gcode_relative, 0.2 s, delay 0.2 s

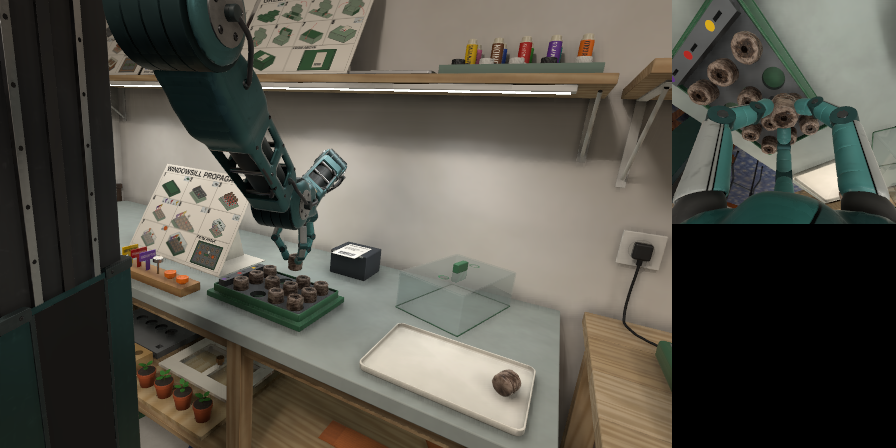R 105 509 107, 0 0 -100, 100 -3 0, 29, tips 0 -23 152, 20 11 152, -20 12 152. Base. Camera 289 -395 421, -9 97 -24, 99 12 7

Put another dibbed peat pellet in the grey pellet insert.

G91 G1 X-8.3 Y3.5 Z-14.5 A-0.1 B-0.2 C5.4 S14.3
M100 (thumb) 0.0 2.1 -1.1
M100 (index) -1.9 -1.0 -1.7
M100 (middle) 1.8 -0.9 -0.3
